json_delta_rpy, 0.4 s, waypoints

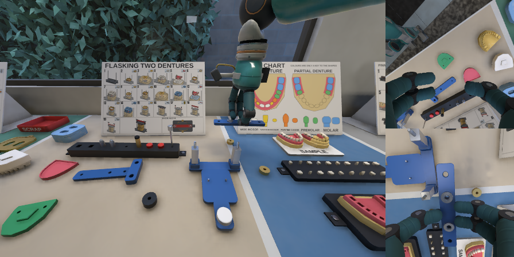R 517 -124 924, -1 1 -100, 100 -4 -1, 15, tips 0 -19 131, 12 14 131, -12 14 131. L 331 355 1037, 0 -1 -100, 61 79 -1, 39, tips 0 29 130, 12 -27 130, -12 -27 131. Base. Head 0 28. Camera 199 0 1071, 88 0 -47, 0 -100 0

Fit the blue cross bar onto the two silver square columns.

{"right": {"position": {"x": -35.6, "y": 58.9, "z": -3.0}, "rotation": {"roll": 0.0, "pitch": 1.0, "yaw": 0.5}, "grip": 0.01, "thumb": {"thumb_x": 0.0, "thumb_y": 11.7, "thumb_z": -6.7}, "index": {"index_x": 0.0, "index_y": -9.0, "index_z": -4.1}, "middle": {"middle_x": 0.0, "middle_y": -9.0, "middle_z": -4.1}}, "left": {"position": {"x": -0.2, "y": 0.2, "z": -0.6}, "thumb": {"thumb_x": 0.0, "thumb_y": -0.2, "thumb_z": -0.1}, "index": {"index_x": 0.0, "index_y": 0.6, "index_z": -0.1}, "middle": {"middle_x": 0.0, "middle_y": 0.7, "middle_z": -0.1}}}
